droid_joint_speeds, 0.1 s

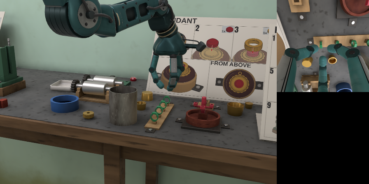R joints 6 16 86 -8 -62 -169, 536 -60 77, 0 0 -100, -96 28 0, 24, tips 0 -21 153, 18 10 153, -17 10 153. Torso joints 795. Base. Camera -237 -468 317, 80 53 -29, 56 -83 1

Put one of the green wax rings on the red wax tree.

[-0.02, 0.03, -0.40, 0.09, 0.33, -0.11, 0.83, 0.000, 0.000, 0.000, 0.000, 0.000, 0.000, 0.000, 0.000, 0.000, 0.000, 0.000, 0.000, 0.00]
